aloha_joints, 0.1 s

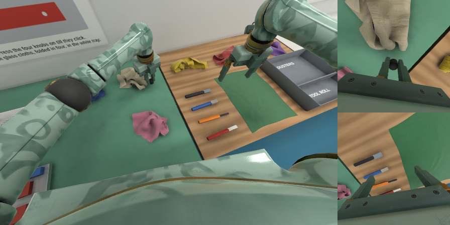R joints 80 66 -64 112 128 -124 87, 457 -340 942, 0 0 -100, 0 -100 0, 110. L joints 78 0 -65 58 98 -119 121, 584 9 852, 1 -1 -100, 51 -86 1, 22. Torso joints 267. Base. Head -10 62. Camera 159 -11 1282, 46 -8 -88, -17 -99 0
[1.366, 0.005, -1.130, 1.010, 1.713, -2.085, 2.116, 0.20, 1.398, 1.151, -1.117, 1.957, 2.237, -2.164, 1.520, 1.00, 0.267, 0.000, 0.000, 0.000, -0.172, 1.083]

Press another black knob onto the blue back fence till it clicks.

[1.393, 0.080, -1.136, 1.167, 1.857, -2.205, 2.253, 0.00, 1.399, 1.150, -1.118, 1.958, 2.237, -2.165, 1.521, 1.00, 0.267, 0.000, 0.000, 0.000, -0.172, 1.083]
